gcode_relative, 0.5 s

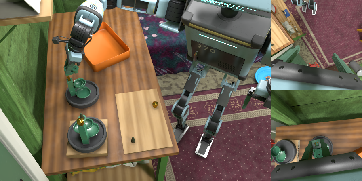R 558 -538 1013, 34 -29 -89, -66 -76 0, 25. L 440 263 1124, 0 0 -100, 0 100 0, 110. Base. Camera 1113 160 1880, -54 -33 -77, -52 85 0

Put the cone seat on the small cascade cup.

T1 G91 G1 X2.9 Y-2.7 Z-18.0 A0.0 B0.0 C0.0 S0.0
